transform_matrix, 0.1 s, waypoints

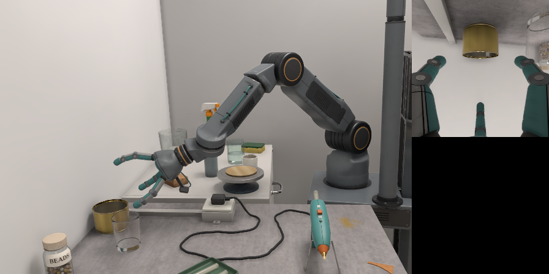R 630 514 885, 83 34 -44, -12 88 45, 136, tips 0 -76 147, 65 38 147, -66 38 147. Camera 67 1460 1269, 33 -92 -24, -94 -32 -6
matrix: -0.540 -0.119 0.833 0.630 0.323 0.885 0.335 0.514 -0.777 0.451 -0.439 0.885; gripper: 0.136; thumb: 0.000 -0.076 0.147; index: 0.065 0.038 0.147; middle: -0.066 0.038 0.147

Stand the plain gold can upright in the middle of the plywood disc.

matrix: -0.540 -0.118 0.834 0.677 0.323 0.885 0.335 0.530 -0.777 0.450 -0.439 0.855; gripper: 0.135; index: 0.066 0.038 0.147
